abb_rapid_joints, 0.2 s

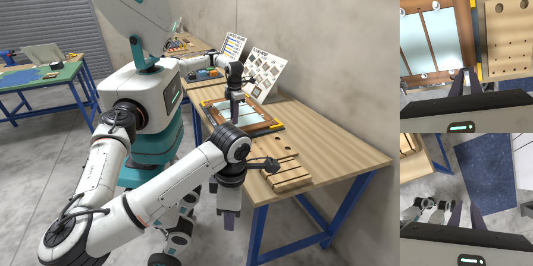R joints 75 77 -60 118 -86 105 41, 370 -366 135, 0 0 -100, 0 -100 0, 24. L joints 83 58 -80 126 -91 95 94, 365 223 80, 1 0 -100, 43 -90 1, 17. Torso joints 339. Base. Camera 379 -660 629, -18 79 -58, 98 17 -7
T_ROB_R: MoveAbsJ [75.3,76.8,-60.4,117.9,-86.0,104.9,40.9], vmax, fine, tool0;
T_ROB_R: g_MoveTo 24.2;
T_ROB_L: MoveAbsJ [83.4,57.7,-80.0,126.0,-90.9,95.2,93.7], vmax, fine, tool0;
T_ROB_L: g_MoveTo 16.9;
Set_torso [338.8];
Set_base [0.0,0.0,0.0];

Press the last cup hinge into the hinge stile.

T_ROB_R: MoveAbsJ [75.3,76.8,-60.4,117.9,-86.1,105.0,41.0], vmax, fine, tool0;
T_ROB_L: MoveAbsJ [82.4,66.3,-78.7,135.8,-88.9,95.2,95.0], vmax, fine, tool0;
T_ROB_L: g_MoveTo 0.0;
Set_base [-0.1,0.0,0.0];
